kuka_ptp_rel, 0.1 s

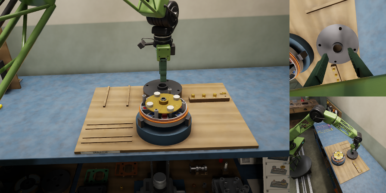R joints 1 46 78 0 57 -123, 993 -12 97, -1 0 -100, 84 54 -1, 58. Torso joints 577. Base. Camera 218 -441 538, 71 48 -51, 54 -84 -4

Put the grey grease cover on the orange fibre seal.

PTP_REL {A1 -0.01, A2 0.32, A3 0.15, A4 -0.02, A5 -0.39, A6 0.02}
GRIP(55.5)
